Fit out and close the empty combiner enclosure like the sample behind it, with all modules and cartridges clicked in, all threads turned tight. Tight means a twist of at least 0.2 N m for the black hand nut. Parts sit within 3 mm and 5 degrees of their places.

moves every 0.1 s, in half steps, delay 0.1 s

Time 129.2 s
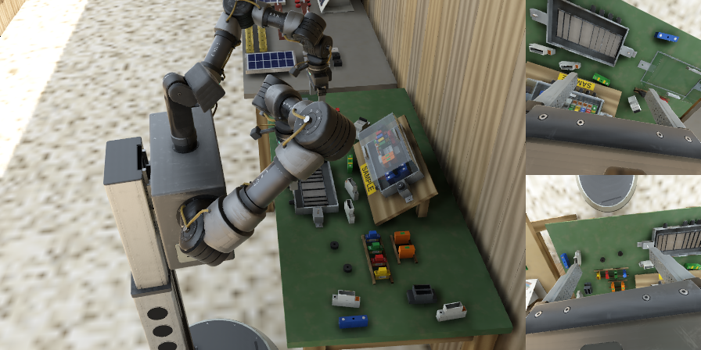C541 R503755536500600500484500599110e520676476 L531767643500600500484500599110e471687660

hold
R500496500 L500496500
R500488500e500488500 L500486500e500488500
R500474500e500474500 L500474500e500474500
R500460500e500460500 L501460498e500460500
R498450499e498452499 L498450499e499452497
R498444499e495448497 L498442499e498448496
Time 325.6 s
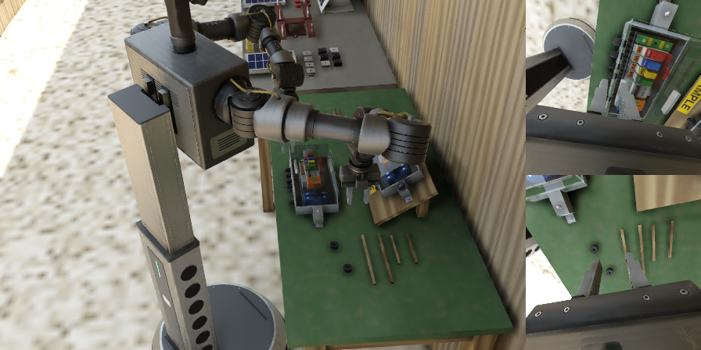C541 R553800548500600500600500504039e569701499 L503802626501600499600499503019e485708676

R468588400 L425474611
R469590401500502500500 L424474608
R472590405 L427476608
R476582422 L426476609e403470593
R485566448 L426476609e395464586
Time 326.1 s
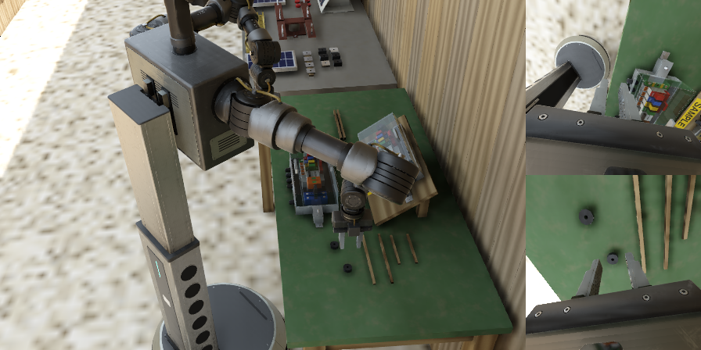C541 R546822524500600500600500503039e558711479 L484795653501600499600499503019e467701702

R493542477501500498500e491518495 L427476608e387468581
R498522492 L426476609
L426476609502500501500
L426472609
L426476605
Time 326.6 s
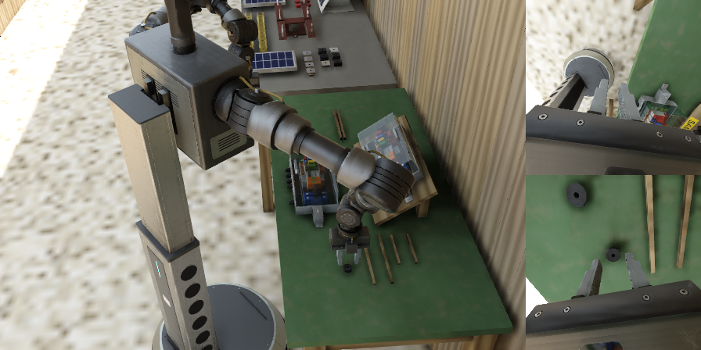C541 R544830519500600500600500503039e555715476 L466789680500600500600500503019e436694722

L429476604
L439480587e385484516
L455484566
R500500500 L473490540
L490496517
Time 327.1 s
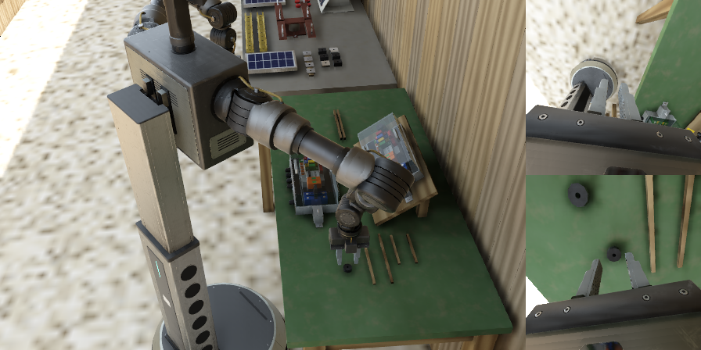C541 R544829519500600500600500503039e555715476 L451784701500600500600500503019e405690729

hold
hold
hold
R499504502500508500500
R499512502500518500500
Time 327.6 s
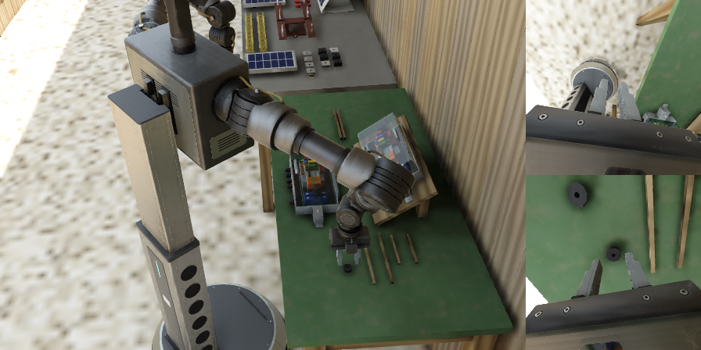C541 R544830519500600500600500503039e555715476 L450784702500600500600500503019e402690729

R500524500500530500500 L500500500
R503532499500534500500
R502534501500524500500
R502530501500510500461e499524506
R500518500500502500500
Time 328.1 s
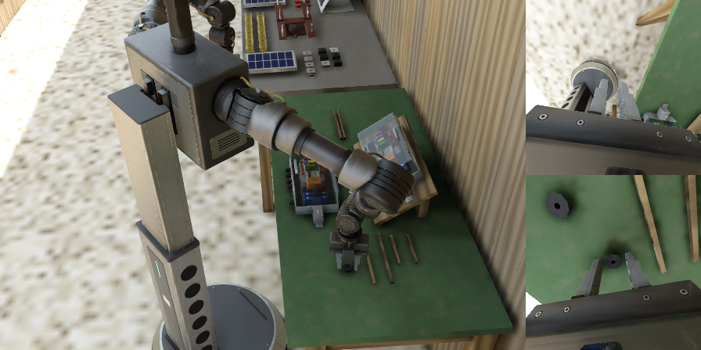C541 R544836519500600500598500482039e556718478 L450784702500600500600500503019e402690729

R498508499
hold
hold
R500500500
hold
hold
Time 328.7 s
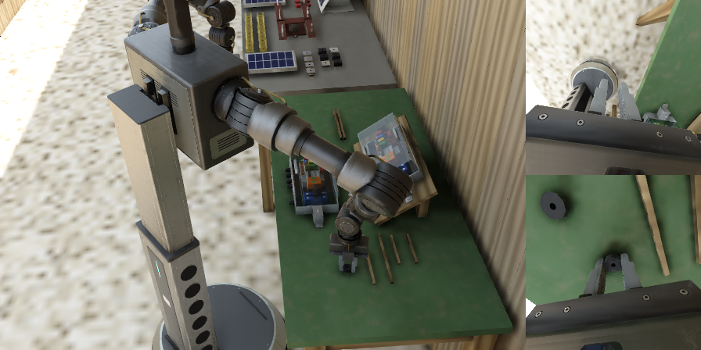C541 R544838519500600500598500481024e556720479 L450784702500600500600500503019e402690729

hold
R499472502
R499442506500498500500
R496410526
R492396547500496500500
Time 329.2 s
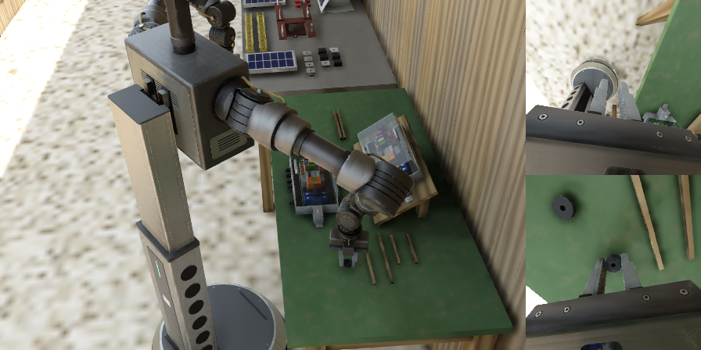C541 R544831520500600500598500482024e555718476 L450784702500600500600500503019e402690729

R488402580500494500500
R486422607499492502500e562494597
R482448628497492501500
R483468638497490501500
R479480640500490500500
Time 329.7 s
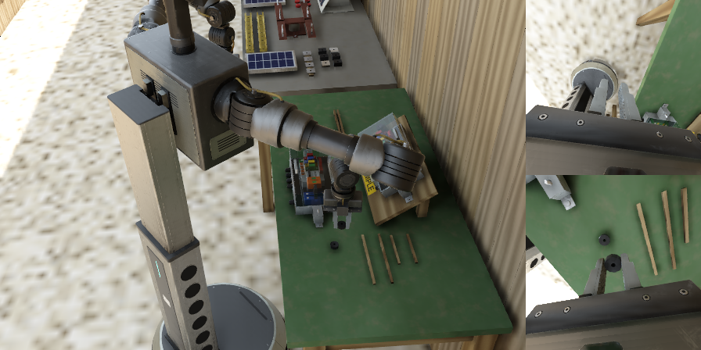C541 R541811543500600500599500487024e564713490 L450784702500600500600500503019e402690729

R478484642500490500500
R476486638500490500500
R476488638500490500500e513484673
R479486637500490500500e500470664
R482486639500490500500e488468653
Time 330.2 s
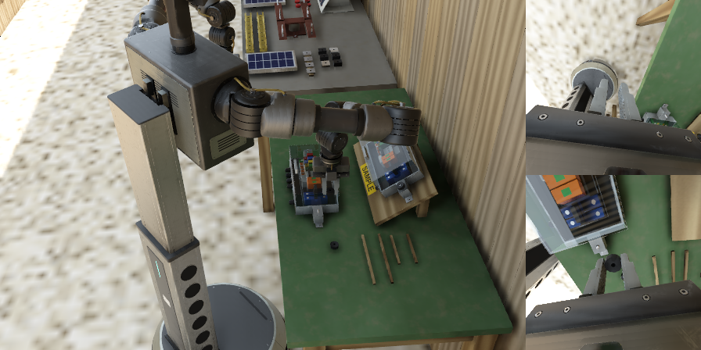C541 R535808577500600500600500496024e574715533 L450784702500600500600500503019e402690729

R479486640502490501500
R478486639502490501500
R479486637501490498500
R480486636501490498500
R480488636501492498500
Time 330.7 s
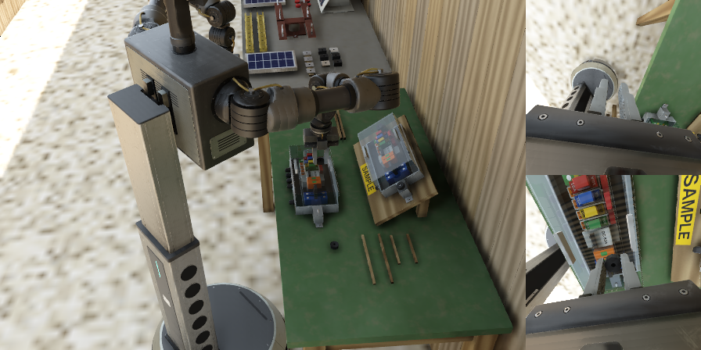C541 R530804612500600500600500504024e567710568 L450784702500600500600500503019e402690729

R481490638502492501500
R479496640502492501500
R481508634503492499500
R482538621501494498500
R487564598501494498500
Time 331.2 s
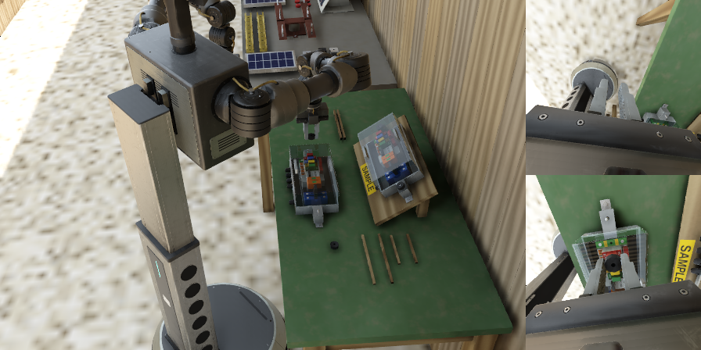C541 R525804646500600500599500511024e552710594 L450784702500600500600500503019e402690729

R494576560
R499566525
R503542502
hold
hold
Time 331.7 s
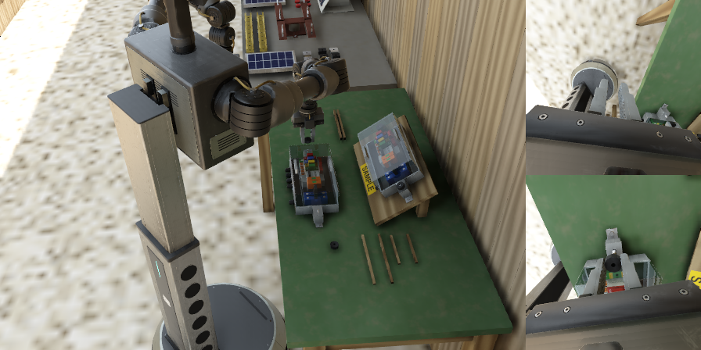C541 R524818657500600500599500513024e538720605 L450784702500600500600500503019e402690729

hold
hold
R499520497
R500536496497500501500
R500542496
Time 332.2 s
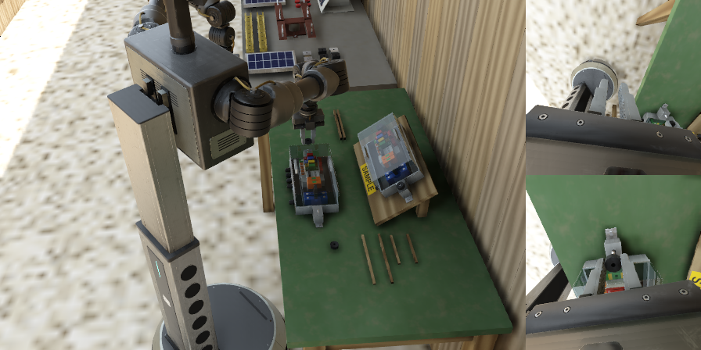C541 R524820656500600500599500513024e538720605 L450784702500600500600500503019e402690729

R500532500
R500526500
R498520499
hold
R500504500
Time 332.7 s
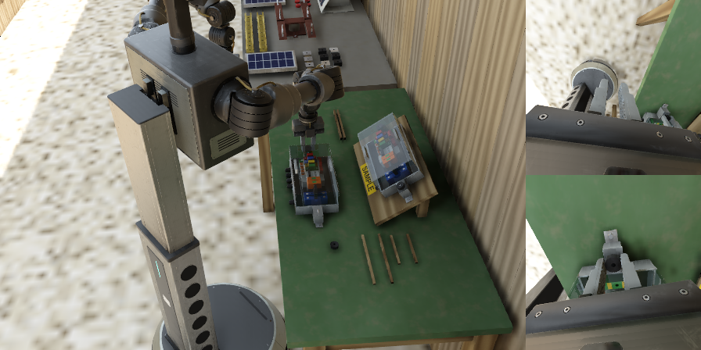C541 R524828656500600499599500513024e534726606 L450784702500600500600500503019e402690729

hold
hold
R500502500
R500504500503500499500
R500506500
R500506500502504501500
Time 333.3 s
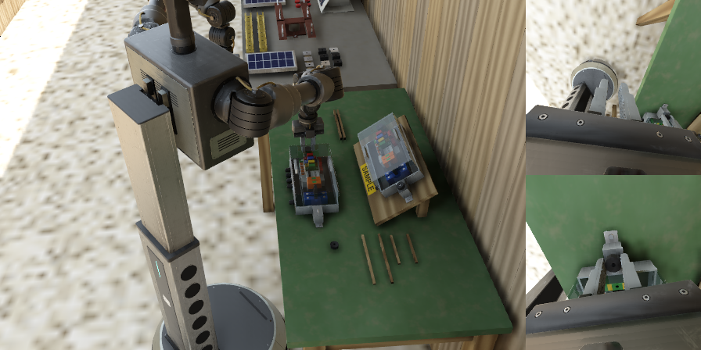C541 R524828656500600500599500513024e534727605 L450784702500600500600500503019e402690729

R500506500500530500500
R500506500500558500500
R500506500500576500500
R501506498500578500500
R501506498500578500500
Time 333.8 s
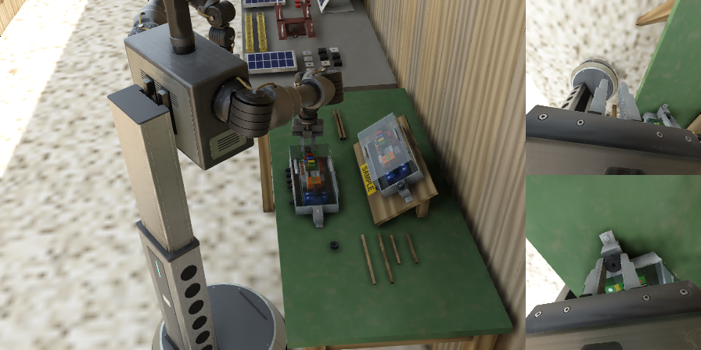C541 R524828656500600500598500482024e534729604 L450784702500600500600500503019e402690729

R501506498500570500500
R501504498500546500500
R501502498500520500510
R501502498500504500509
hold
